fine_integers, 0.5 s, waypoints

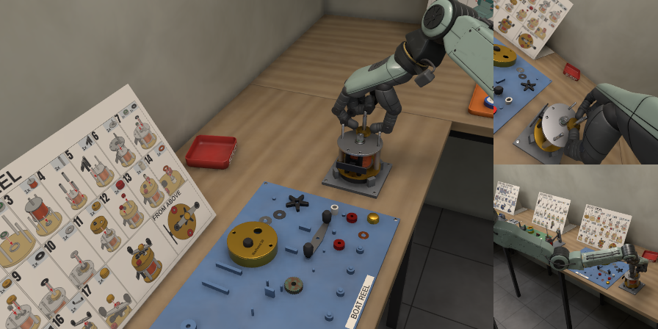R 821 -85 92, 0 0 -100, 83 56 0, 11, tips 23 34 129, 24 76 131, 8 54 76, -13 52 67. Base. Camera 185 474 635, 73 -33 -60, -47 -88 -8
82128,-8472,9159,14778,27701,3,1149,2266,3439,12903,2359,7616,13084,805,5379,7586,-1341,5207,6739,0,0,0

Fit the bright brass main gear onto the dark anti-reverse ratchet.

82133,-8464,8988,14971,27608,58,1781,2251,2924,12898,2267,8121,13087,808,5301,7652,-1340,5215,6740,-7,0,-5
